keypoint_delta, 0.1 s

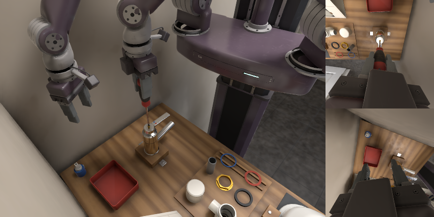R -248 427 420, -1 100 0, 29 0 96, 56. L -67 389 459, 0 100 -1, -57 0 82, 29. Base. Camera 725, -2 71 70, 100 3 0

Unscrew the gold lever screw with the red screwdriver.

R500500500 L503503499508500470488500532 B500500500
